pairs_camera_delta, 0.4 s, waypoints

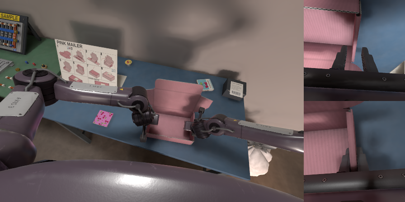R 231 145 783, 9 12 99, 98 15 -10, 9. L -18 95 700, 7 19 98, -98 -15 10, 30. Base. Head 7 57. Camera 1544, 0 -54 -84

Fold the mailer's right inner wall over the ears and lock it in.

R: position x=-2 y=+10 z=+13 rotation rx=-1.3 ry=-0.5 rz=+0.0 grip=-1 | L: position x=-1 y=-1 z=+0 rotation rx=-0.1 ry=-0.1 rz=-0.1 | base forward=+0 left=+0 turn_left=+0.0 | head pan=+0.1 tilt=+0.0
